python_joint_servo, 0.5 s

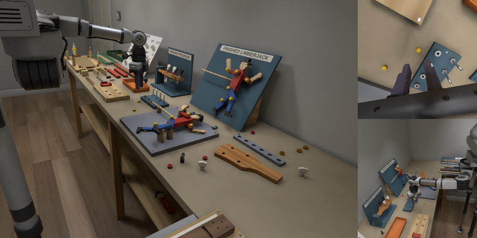R joints -78 105 97 100 77 81 38, 696 247 91, 1 0 -100, 84 54 0, 26. Torso joints 636. Base. Camera 122 -712 440, 60 68 -43, 77 -64 5
arm.servo_j([-1.362, 1.825, 1.691, 1.738, 1.339, 1.409, 0.656])
arm.gripper.move(0.026)
torso.move(0.636)
base.move(0.000, 0.000, 0.000)

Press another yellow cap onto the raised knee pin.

arm.servo_j([-1.357, 1.768, 1.765, 1.719, 1.403, 1.347, 0.596])
